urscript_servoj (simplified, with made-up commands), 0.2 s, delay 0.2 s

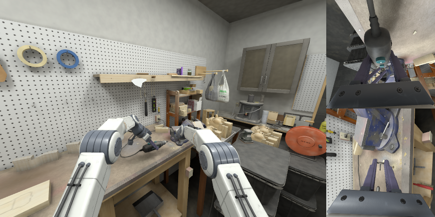R joints -11 55 51 9 22 -115, 1035 -30 79, 76 20 -62, -51 -40 -76, 19. L joints 3 47 58 34 57 -68, 927 108 79, 38 -44 -81, 77 63 2, 43. Torso joints 615. Camera 254 7 506, 97 7 -25, 7 -100 0
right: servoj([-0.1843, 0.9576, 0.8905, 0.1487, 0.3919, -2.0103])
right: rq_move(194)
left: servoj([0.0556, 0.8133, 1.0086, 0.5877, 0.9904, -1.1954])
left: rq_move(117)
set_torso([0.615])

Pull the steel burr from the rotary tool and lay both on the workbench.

right: servoj([-0.2196, 0.9742, 0.8536, 0.0215, 0.4694, -2.1813])
right: rq_move(254)
left: servoj([0.0415, 0.8093, 1.0554, 0.5607, 0.8788, -1.0871])
left: rq_move(149)
